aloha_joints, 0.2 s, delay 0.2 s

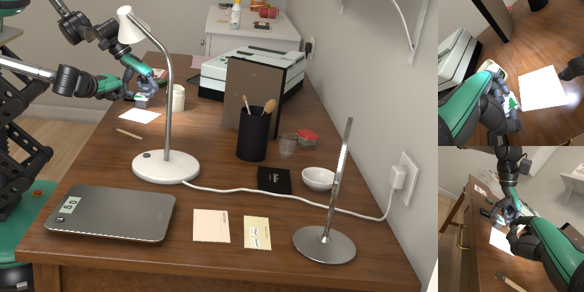R joints 4 70 -17 98 141 -46 -93, 454 -271 60, 24 45 -86, 40 77 51, 0, tips 33 78 95, 29 109 122, 5 40 64, -10 37 59, -22 38 55. L joints 44 0 -58 86 1 -81 57, 507 -119 33, 1 -7 -100, -100 8 -1, 19, tips 17 -23 107, 17 -71 107, 6 -43 74, -10 -40 66, -21 -39 60. Torso joints 226. Base. Camera 703 -1548 529, 4 91 -41, 100 0 9
[0.772, -0.003, -1.020, 1.507, 0.025, -1.408, 0.993, 0.20, 0.017, -0.023, 0.107, 0.017, -0.071, 0.107, 0.006, -0.043, 0.074, -0.010, -0.040, 0.066, -0.021, -0.039, 0.060, 0.073, 1.221, -0.296, 1.706, 2.465, -0.804, -1.618, 0.00, 0.033, 0.078, 0.095, 0.029, 0.109, 0.122, 0.005, 0.040, 0.064, -0.010, 0.037, 0.059, -0.022, 0.038, 0.055, 0.226, 0.000, 0.000, 0.000]

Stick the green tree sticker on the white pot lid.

[0.780, -0.008, -1.015, 1.490, 0.029, -1.399, 0.988, 0.20, 0.016, -0.023, 0.107, 0.017, -0.071, 0.107, 0.006, -0.043, 0.074, -0.011, -0.040, 0.066, -0.021, -0.040, 0.059, 0.073, 1.220, -0.296, 1.706, 2.465, -0.804, -1.618, 0.00, 0.033, 0.078, 0.095, 0.029, 0.109, 0.122, 0.005, 0.040, 0.064, -0.010, 0.037, 0.059, -0.022, 0.038, 0.055, 0.226, 0.000, 0.000, 0.000]
